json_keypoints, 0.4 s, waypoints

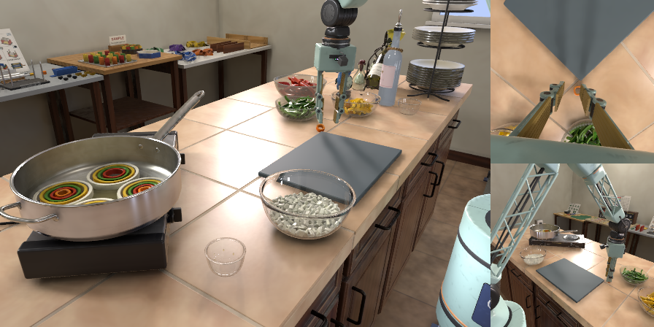R -216 -631 65, 0 0 -100, 60 -80 0, 43. Base. Camera 1004 -106 493, -73 -53 -43, -59 81 0
{"arm": {"points": [-215.7, -631.4, 185.2, -234.6, -606.3, 65.2, -196.5, -656.5, 65.2]}, "base": [0.0, 0.0, 0.000]}

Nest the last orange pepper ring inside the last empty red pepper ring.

{"arm": {"points": [-216.0, -655.3, 195.9, -235.0, -630.2, 75.9, -196.9, -680.4, 76.0]}, "base": [-0.1, 0.0, 0.000]}
